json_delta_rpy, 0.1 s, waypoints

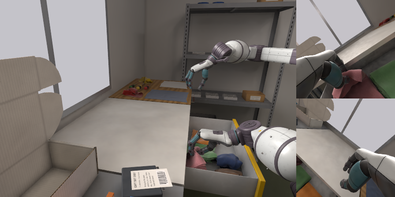R 743 -237 992, 10 2 -99, 97 20 10, 32, tips 21 32 153, 30 84 155, 6 84 155. L 723 129 774, 47 -2 -88, -88 2 -47, 3, tips 23 -49 152, 29 -74 155, 6 -70 155. Base. Camera 769 898 1273, 22 -92 -31, -97 -23 1

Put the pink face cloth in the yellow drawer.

{"right": {"position": {"x": 0.0, "y": 0.1, "z": 0.0}, "thumb": {"thumb_x": 0.1, "thumb_y": -0.2, "thumb_z": 0.0}, "index": {"index_x": 0.0, "index_y": 0.1, "index_z": 0.0}, "middle": {"middle_x": 0.0, "middle_y": 0.1, "middle_z": 0.0}}, "left": {"position": {"x": 1.7, "y": 0.9, "z": 1.5}, "rotation": {"roll": 0.1, "pitch": -3.0, "yaw": 0.0}, "grip": 0.00, "thumb": {"thumb_x": 1.8, "thumb_y": -23.8, "thumb_z": -9.7}, "index": {"index_x": 0.0, "index_y": 20.8, "index_z": -8.1}, "middle": {"middle_x": 0.2, "middle_y": 9.0, "middle_z": -5.0}}, "base": {"forward": 0.6, "left": 0.0, "turn_left": 0.0}}
